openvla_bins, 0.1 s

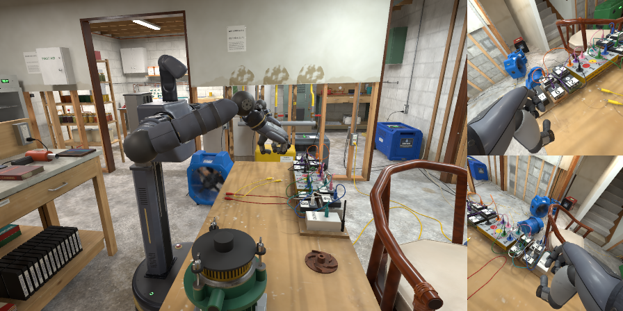R 136 -1 870, 3 84 54, 100 -4 0, 7, tips 17 31 106, 18 63 108, 7 43 74, -10 40 66, -22 39 60. L 246 -102 1522, -6 100 4, -94 -7 32, 8, tips 18 -30 106, 18 -63 108, 6 -44 75, -10 -40 66, -21 -39 60. Base. Camera 532, -3 -95 -30

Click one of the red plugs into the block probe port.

128 128 128 128 128 128 21 128 128 128 128 128 128 128 128 128 128 128 128 128 128 128 124 129 124 128 133 130 29 128 128 128 128 128 128 128 128 128 128 128 128 128 128 128 128 128 128
